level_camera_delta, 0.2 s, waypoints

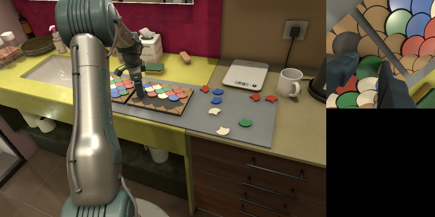R -185 625 861, -4 97 23, -18 -23 96, 37. Base. Camera 1500, -8 67 74, 99 12 0

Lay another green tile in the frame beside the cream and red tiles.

R500501502500500500494 B501500500
